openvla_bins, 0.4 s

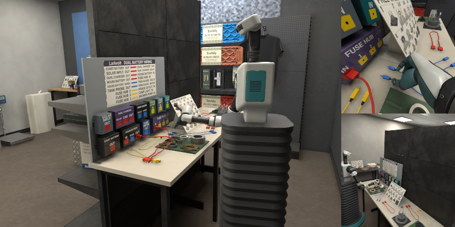R 49 97 1973, -52 75 42, 41 -21 89, 15, tips 15 26 125, 15 68 125, 7 43 75, -10 40 66, -21 39 60. Base. Camera 1453, -2 -98 -21

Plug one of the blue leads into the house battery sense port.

106 148 146 127 131 125 40 128 128 128 128 128 128 128 128 128 128 128 128 128 128 128 128 128 128
